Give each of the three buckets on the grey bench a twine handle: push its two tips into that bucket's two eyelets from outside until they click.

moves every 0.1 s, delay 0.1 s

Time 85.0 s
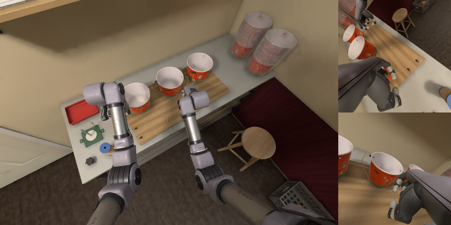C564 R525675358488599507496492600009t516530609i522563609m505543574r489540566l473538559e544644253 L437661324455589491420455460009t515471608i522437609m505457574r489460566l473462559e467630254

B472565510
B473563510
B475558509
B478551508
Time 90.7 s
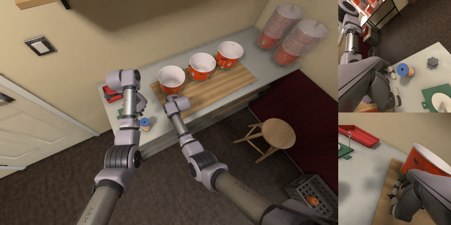C565 R503706357489599494472503596000t515536608i522555611m505543564r488541557l473539552e534640261 L460671337490594532433470568009t515471608i522437609m505457574r489460566l473462559e466618264

R487453494490501515500t503513493i499486489r500502499l500501499 L493500499498501506500
R485448490490501517500t504516491i499483487m500501499l500501499 L489499499497500507500
R488454489492499516500t504518490i499481485 L489499498498500507500
R493465487494498513500t504520488i498480483 L491499497499501507500
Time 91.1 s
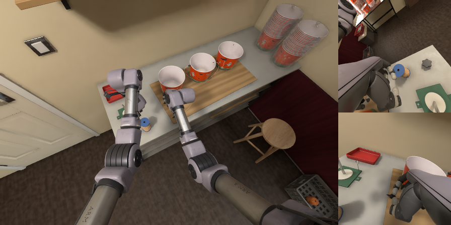C565 R497686354468593483473508596000t515536608i522555610m505545563r488543556l472540551e534640259 L457670337482594530436466569009t515471608i522437609m505457574r489460566l473462559e467617265

R498479491496498508500t504522486i498478481 L495501498
R499491496t505523486i498477480 L498500500501501502500
Rt504522487i498478482
R500500500500500501500t504517491i499482486m500501499r500500499l500501499
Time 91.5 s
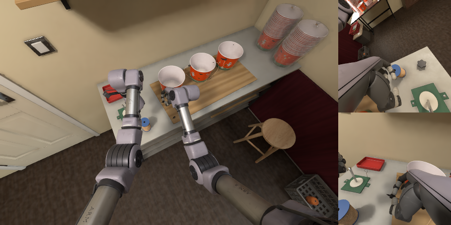C565 R495678350460589478470510595000t515536608i522555610m505545563r488543556l472540551e535641258 L454670336477593530439462570009t515471608i522437609m505457574r489460566l473462559e467617265

Rt503513493i499486489m500501498
Rt502510495i499487491m500501499
hold
Rm500500501r500500501l500500501
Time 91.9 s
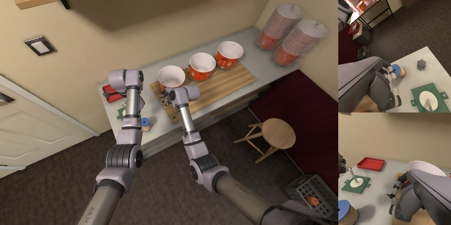C565 R496678350459589478470509595000t515536608i522555610m505546561r488543555l472541550e536642258 L454670336477593530439462570009t515471608i522437609m505457574r489460566l473462559e468617264

hold
B500499500
B502494500
B504485500
